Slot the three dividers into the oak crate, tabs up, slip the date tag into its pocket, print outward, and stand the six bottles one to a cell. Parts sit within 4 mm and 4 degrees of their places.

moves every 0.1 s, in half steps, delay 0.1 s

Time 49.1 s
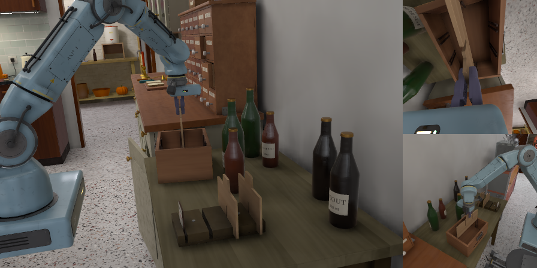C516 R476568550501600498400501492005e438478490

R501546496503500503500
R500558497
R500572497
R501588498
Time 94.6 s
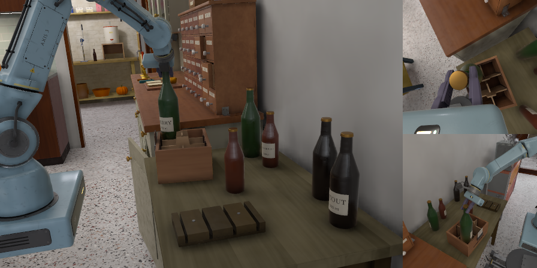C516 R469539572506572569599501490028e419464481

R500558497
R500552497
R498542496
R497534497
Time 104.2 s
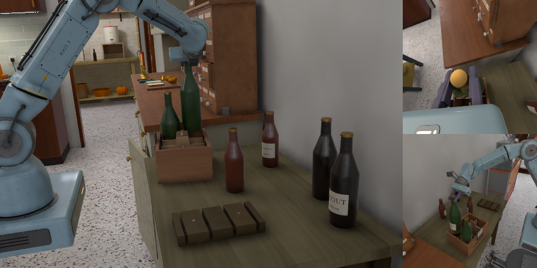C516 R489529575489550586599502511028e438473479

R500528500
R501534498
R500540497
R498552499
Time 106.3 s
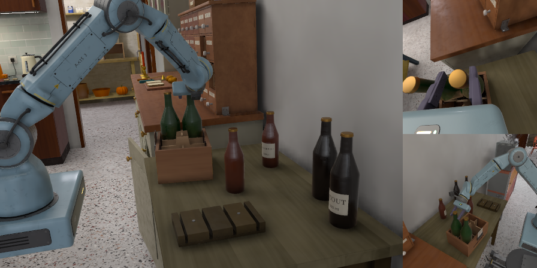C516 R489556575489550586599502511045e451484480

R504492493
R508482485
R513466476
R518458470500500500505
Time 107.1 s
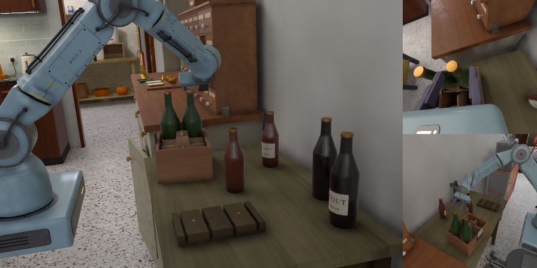C516 R500548565491551586600502509050e451482475

R595532461487542499500
R595536461483552501500
R595536461482558503500
R599536459480560504500
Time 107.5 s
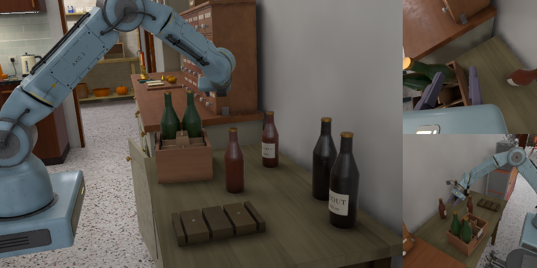C516 R521556556517560578597502477050e452485479

R598534458482558508500
R594532460485556508500
R591528463488542505500
R583526466492524503500
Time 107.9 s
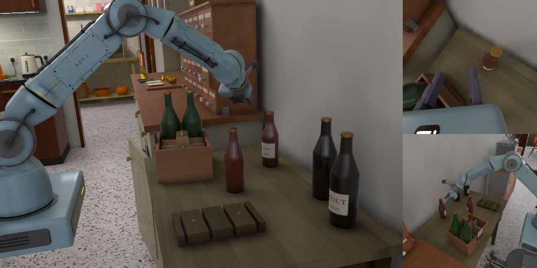C516 R542563547542571557580502439050e454493491

R563526473496512502500
R544522483
R524514491
R511510496501500498500
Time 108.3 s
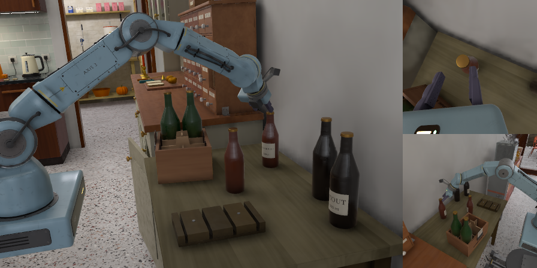C516 R555568542545573552575501433050e459502493

hold
hold
hold
hold
hold
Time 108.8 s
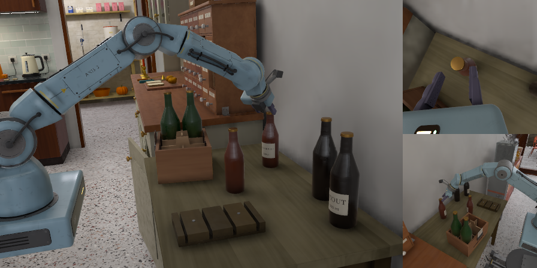C516 R555569542546572552575501433050e460502492

R505510507
R510520516500500500491
R513530527
R512532532
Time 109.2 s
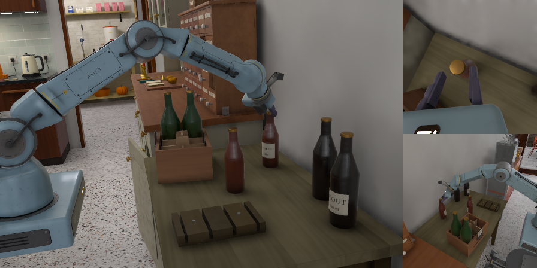C516 R557573545546572552575501433041e462507495

R509524524
R505514512
R502504504
hold
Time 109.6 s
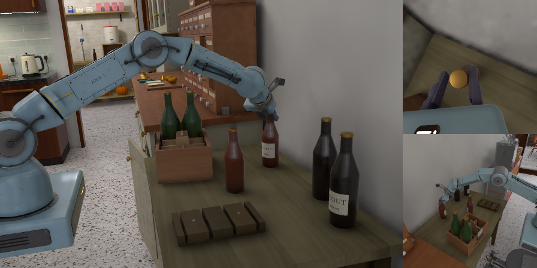C516 R559577548546572552575501433041e463511497

hold
R500500500500500500460
hold
hold
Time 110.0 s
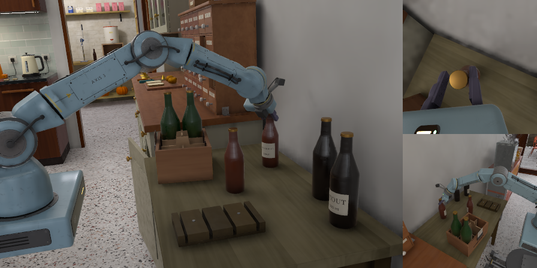C516 R559576549546572552575501433032e463511497

hold
hold
hold
hold
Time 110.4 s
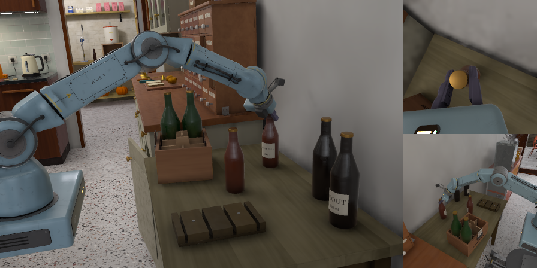C516 R559577549546572552575501433027e463511497

hold
R500492500
R500478500
R497454500
R490438496
R470426492
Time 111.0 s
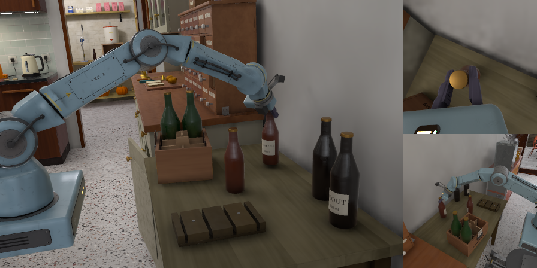C516 R558570549546572552575501433027e461507497

R445424487
R427428484500496500500
R418440481500492500500
R411450480502486501500
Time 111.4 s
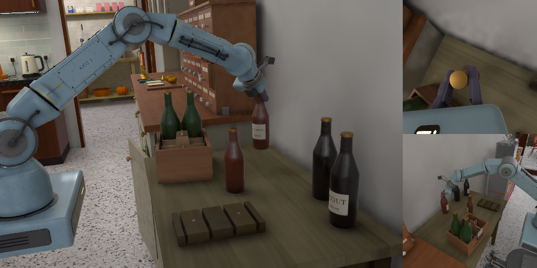C516 R546555545545572553576500435027e449488493

R405454481502484501500
R406458479500484500500
R404460480500482500500
R402462478500482500500
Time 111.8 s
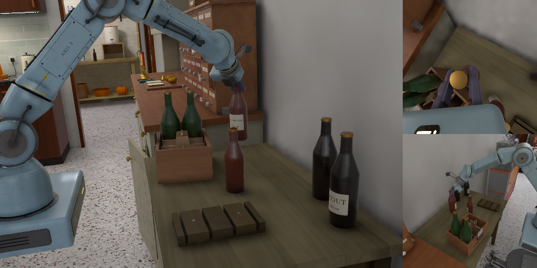C516 R525546541538572558583501444027e435473483

R404466480499482502500
R403470484500482503500
R401476483502482501500
R398482483500482500500
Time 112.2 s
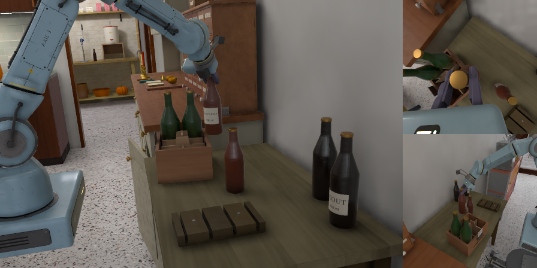C516 R503539537530572563590501456027e421462474

R400488487500482500500
R404496491500484500500
R412504492500488500500
R430508495
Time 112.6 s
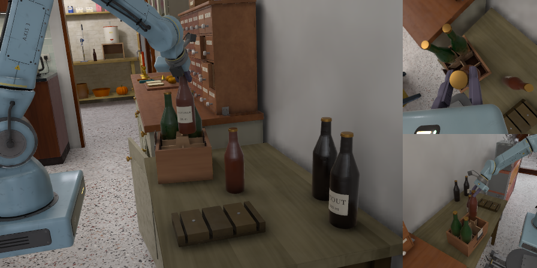C516 R482537534522572566595500468027e408457467

R450512496500498503500
R473510498500498503500
R490508499
R497504500
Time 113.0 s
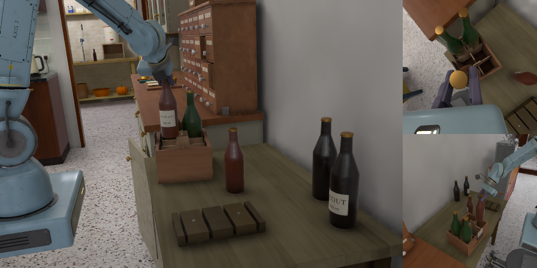C516 R473539533520572566595501470027e405456465

hold
hold
hold
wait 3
R498504499
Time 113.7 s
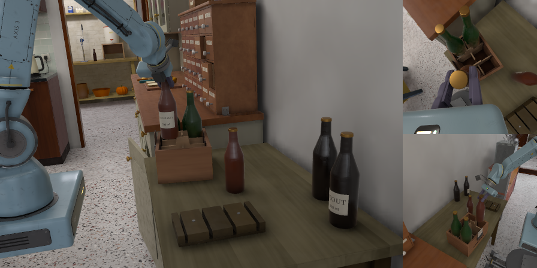C516 R473540533520572566595501470027e405456465

R498512499
R500518500
R500522500
R498522499
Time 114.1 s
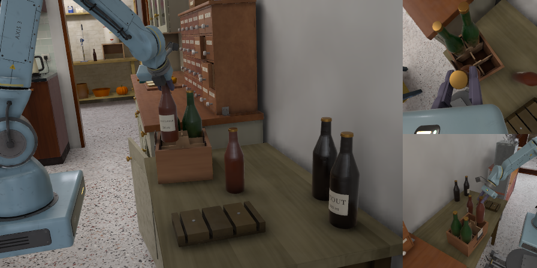C516 R473544533520572566595501470027e407457466

R498522499
R498526499
R500530500
R500534500
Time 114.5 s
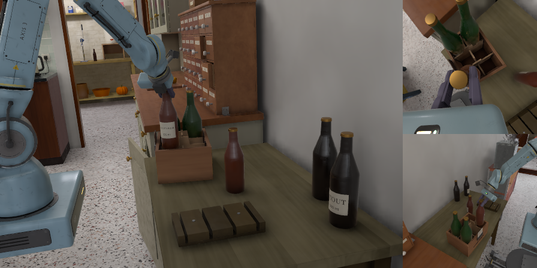C516 R473550533520572566595501470027e411458468

R498542499
R500554497
R498560499
R498556499
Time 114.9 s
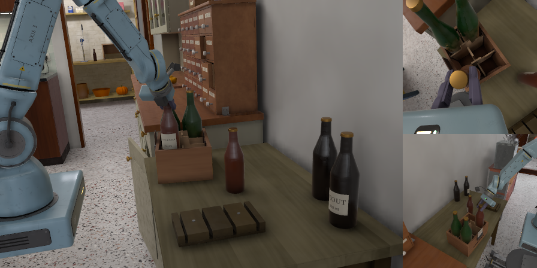C516 R473562533521572566595501469027e419461472

R497544500
R498538499
R498536499
R498528499
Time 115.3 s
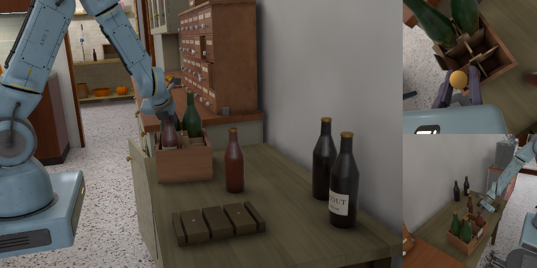C516 R473571533521572567595501470027e426465476

R500516500
R498508499
R498504499
hold
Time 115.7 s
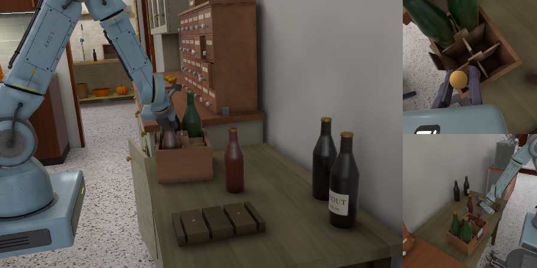C516 R473574533521572567595501469027e427466478

hold
R500502500500500500518
R503502500
hold
